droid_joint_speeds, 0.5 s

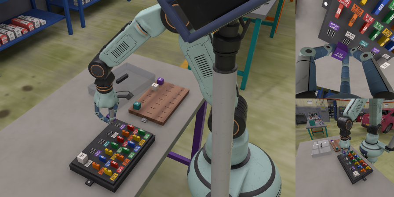R joints -12 16 114 -3 44 -76, 412 88 111, -1 -1 -100, 0 100 -1, 14, tips 0 -30 145, 3 6 145, -6 6 143. Torso joints 289. Base. Camera -170 766 904, 40 -68 -62, -86 -51 0

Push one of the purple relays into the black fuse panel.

[-0.44, 0.19, -0.22, -0.06, 0.06, 0.48, 0.71, 0.000, 0.000, 0.000, 0.000, 0.000, 0.000, 0.000, 0.000, 0.000, 0.000, 0.000, 0.000, 0.000]
